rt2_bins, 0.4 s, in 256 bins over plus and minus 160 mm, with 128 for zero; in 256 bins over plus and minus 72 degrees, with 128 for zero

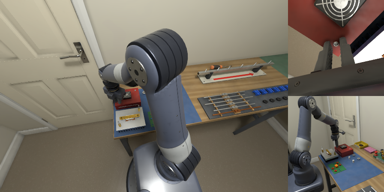R 422 233 62, 0 0 -100, -56 -83 0, 17. Base. Camera 14 142 624, 60 -10 -80, -17 -99 0

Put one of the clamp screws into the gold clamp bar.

0 128 128 128 128 128 128 255 128 128 128
